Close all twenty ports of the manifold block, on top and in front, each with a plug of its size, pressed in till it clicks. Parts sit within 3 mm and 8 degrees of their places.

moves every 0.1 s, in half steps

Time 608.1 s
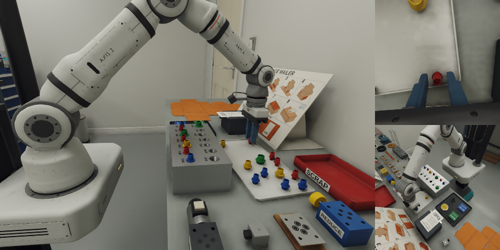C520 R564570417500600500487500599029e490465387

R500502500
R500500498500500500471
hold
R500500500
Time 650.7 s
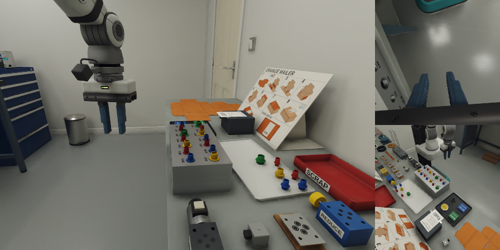C520 R461544366499600500401499511027e440438289

R606502510500536498500
R604504511500536498500
R606506510500536498500
R604508509500536500500
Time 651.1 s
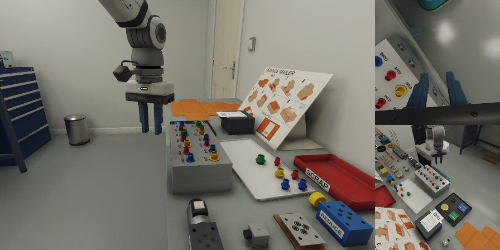C520 R484545369500600500407500537027e448441296

R604508509500534500500
R604510511500534498500
R604512511500536498500
R604512509500536498500
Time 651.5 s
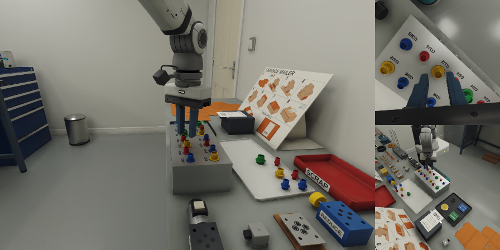C520 R507547371499600499421500561027e460446303

R604514509502536498500
R602516511502536498500
R602518511500534500500
R602518509500534500500
